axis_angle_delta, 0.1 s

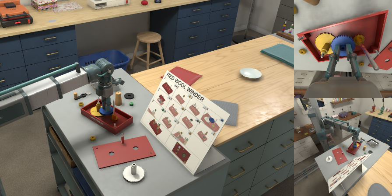R 355 -620 74, 0 0 -100, -89 -45 0, 18. Base. Camera -911 -515 986, 80 -20 -56, -22 -98 4

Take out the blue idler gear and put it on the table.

position: -1.1 1.9 2.3; gripper: 0.9
base: 0.0 0.0 0.0
